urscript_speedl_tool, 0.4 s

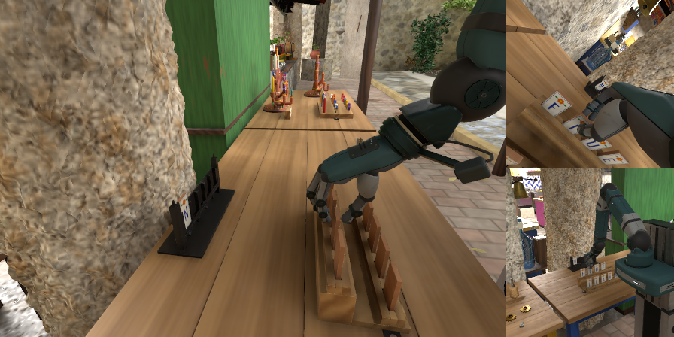R 125 252 349, -7 99 12, -98 -9 18, 16, tips 15 30 124, 21 61 125, 4 62 125. Base. Camera 387, -2 43 90, 100 4 0

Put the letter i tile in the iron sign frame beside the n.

speedl(in_tool([0.000, 0.000, 0.005, 0.00, 0.00, 0.00]), a=5)
rq_move(245)
set_thumb([0.000, 0.012, 0.000])
set_index([0.000, -0.017, 0.000])
set_middle([0.000, -0.014, 0.000])
set_base([0.000, 0.000, 0.000])
